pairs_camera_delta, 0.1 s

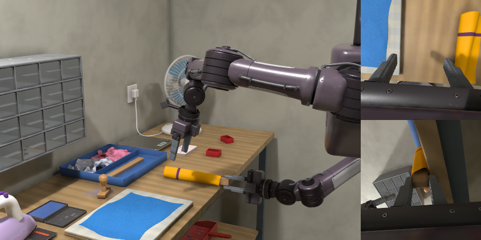R 168 219 1467, -90 -10 43, -9 100 4, 27. L -5 107 1375, -23 91 34, 44 -22 87, 81. Base. Camera 1405, -1 -97 -24

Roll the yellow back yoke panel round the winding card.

R: position x=+2 y=-1 z=+3 rotation rx=-7.7 ry=-0.9 rz=+4.1 grip=-6 | L: position x=+0 y=+0 z=+0 | base forward=+0 left=+0 turn_left=+0.0
